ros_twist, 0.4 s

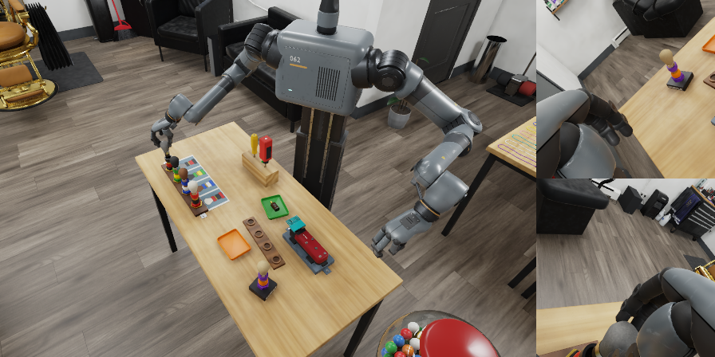R 245 -602 160, 0 1 -100, 26 -97 -1, 29, tips 16 25 123, 26 70 124, 6 71 124, -14 42 56. L 470 370 288, 0 0 -100, -76 65 0, 58, tips 17 -10 124, 27 -84 125, 6 -85 125, -13 -40 66. Base. Camera 1108 282 1064, -66 -29 -69, -42 91 1

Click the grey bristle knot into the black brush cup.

right_twist: {linear: {x: 0.002, y: 0.005, z: -0.015}, angular: {x: 0.00, y: 0.00, z: 0.00}}
right_gripper: {position: 0.014}
right_thumb: {thumb_x: 0.000, thumb_y: 0.000, thumb_z: 0.000}
right_index: {index_x: 0.000, index_y: 0.000, index_z: 0.000}
right_middle: {middle_x: 0.000, middle_y: 0.000, middle_z: 0.000}
right_ring: {ring_x: 0.000, ring_y: 0.000, ring_z: 0.000}
left_twist: {linear: {x: 0.000, y: 0.000, z: 0.000}, angular: {x: 0.00, y: 0.00, z: 0.00}}
left_gripper: {position: 0.058}
left_thumb: {thumb_x: 0.000, thumb_y: 0.000, thumb_z: 0.000}
left_index: {index_x: 0.000, index_y: 0.000, index_z: 0.000}
left_middle: {middle_x: 0.000, middle_y: 0.000, middle_z: 0.000}
left_ring: {ring_x: 0.000, ring_y: 0.000, ring_z: 0.000}
cmd_vel: {linear: {x: 0.000, y: 0.000}, angular: {z: 0.000}}
